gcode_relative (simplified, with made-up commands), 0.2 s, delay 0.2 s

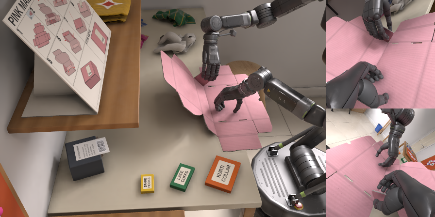R 508 -124 861, 14 1 -99, -5 100 0, 26, tips 15 26 124, 21 68 125, 4 67 125, -13 67 122, -28 70 110. L 460 51 817, 0 0 -100, -82 57 0, 40, tips 15 -20 124, 21 -73 125, 4 -76 125, -13 -77 121, -28 -80 109. Base. Camera 784 1086 1750, -4 -75 -66, -100 7 -2

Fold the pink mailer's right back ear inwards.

T1 G91 G1 X0.0 Y0.0 Z0.0 A0.0 B0.0 C0.0 S16.6
T1 M100 (index) 0.0 -2.5 0.0
T1 M100 (middle) 0.0 -1.0 0.0
T1 M100 (ring) 0.0 -3.2 0.0
T1 M100 (little) -0.9 -2.8 0.0
T2 G91 G1 X0.0 Y0.0 Z0.0 A0.0 B0.0 C0.0 S43.6
